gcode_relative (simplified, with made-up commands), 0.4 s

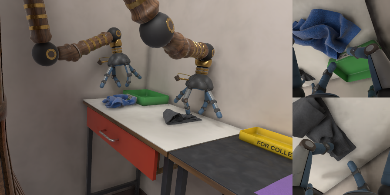R 761 -115 840, -7 0 -100, 100 -5 -7, 60, tips 0 -40 179, 146 0 157, 0 40 179, -146 0 158. L 597 304 906, 17 -17 -97, -18 96 -20, 47, tips 0 33 179, 146 0 158, 0 -33 179, -145 0 159. Base. Camera -59 -829 1096, 58 79 -19, 81 -58 8

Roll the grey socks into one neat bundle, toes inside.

T1 G91 G1 X0.8 Y1.4 Z-24.7 A-0.1 B0.4 C0.0 S44.5
T1 M100 (thumb) 0.0 6.5 0.0
T1 M100 (middle) 0.3 -6.9 -0.3
T2 G91 G1 X-0.4 Y0.1 Z0.3 A0.0 B0.0 C0.0 S46.4
